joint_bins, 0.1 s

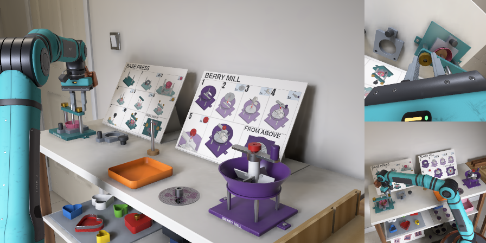R joints -54 16 80 0 84 8, 508 618 117, 0 0 -100, -72 70 0, 29. Camera -79 -794 444, 60 76 -26, 78 -62 -2

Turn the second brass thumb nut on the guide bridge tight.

128 128 128 128 127 170 1
